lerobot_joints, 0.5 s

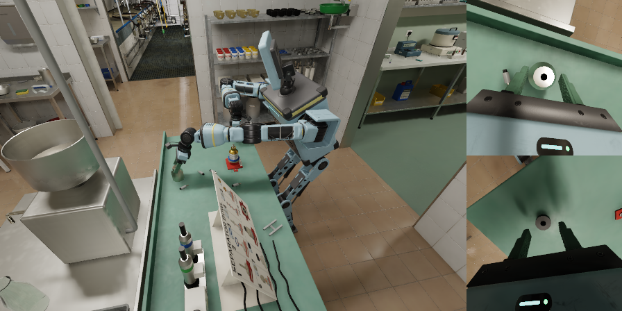R joints 120 41 -93 131 92 -88 111, 360 -139 55, -1 0 -100, 35 94 0, 56. L joints 123 -3 -118 26 -73 58 26, 780 94 84, 47 -3 -88, -7 -100 0, 62. Torso joints 409. Base. Camera 728 1057 875, -21 -75 -62, -96 29 -2
{"right_j1.pos": 119.6, "right_j2.pos": 40.8, "right_j3.pos": -92.9, "right_j4.pos": 131.4, "right_j5.pos": 91.6, "right_j6.pos": -87.8, "right_j7.pos": 111.2, "right_grip.pos": 51, "left_j1.pos": 123.0, "left_j2.pos": -2.8, "left_j3.pos": -118.0, "left_j4.pos": 25.8, "left_j5.pos": -73.4, "left_j6.pos": 58.2, "left_j7.pos": 25.7, "left_grip.pos": 56, "t1.pos": 408.9, "forward.pos": 0.0, "left.pos": 0.0, "turn_left.pos": 0.0}

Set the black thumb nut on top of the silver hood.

{"right_j1.pos": 119.6, "right_j2.pos": 40.8, "right_j3.pos": -92.9, "right_j4.pos": 131.4, "right_j5.pos": 91.6, "right_j6.pos": -87.8, "right_j7.pos": 111.2, "right_grip.pos": 51, "left_j1.pos": 122.5, "left_j2.pos": -2.9, "left_j3.pos": -118.1, "left_j4.pos": 25.8, "left_j5.pos": -73.6, "left_j6.pos": 57.7, "left_j7.pos": 25.8, "left_grip.pos": 20, "t1.pos": 408.9, "forward.pos": 0.1, "left.pos": 0.0, "turn_left.pos": 0.0}
